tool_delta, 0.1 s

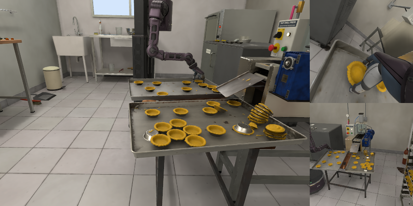R 344 336 1323, 0 100 0, 97 0 -26, 43, tips 13 1 105, 13 77 106, 5 37 60, -8 33 53, -18 33 48. Base. Camera 359, 1 37 93, 100 -2 0

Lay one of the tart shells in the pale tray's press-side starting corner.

R499500487500500500484t500508500i500493499m500500498r500500498l501500498
